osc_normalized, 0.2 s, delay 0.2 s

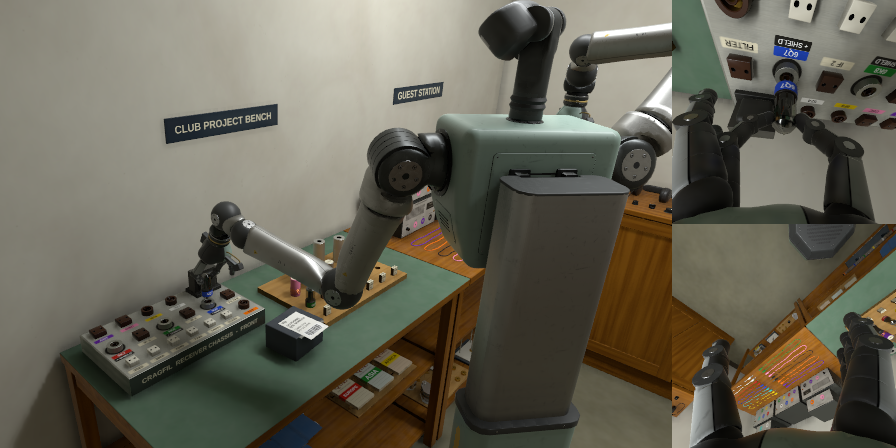R 416 -338 501, 0 0 -100, 0 100 0, 126, tips 0 -75 145, 23 74 147, 0 74 147, -23 74 147. L 436 663 150, 29 29 -91, -73 68 -1, 21, tips 0 21 143, 23 -80 144, 0 -18 145, -23 -84 143. Base. Camera -843 501 845, 91 -14 -38, -14 -99 4

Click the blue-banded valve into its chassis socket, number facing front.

[0.000, 0.000, 0.000, 0.000, 0.000, 0.000, -1.00, 0.000, 0.000, 0.000, 0.000, 0.000, 0.000, 0.000, 0.000, 0.000, 0.000, 0.000, 0.000, -0.002, -0.005, -0.015, -0.008, 0.013, 0.001, 0.90, 0.000, 0.000, 0.000, 0.000, 0.000, 0.000, 0.000, 0.000, 0.000, 0.000, 0.000, 0.000, 0.000, 0.000, 0.000]
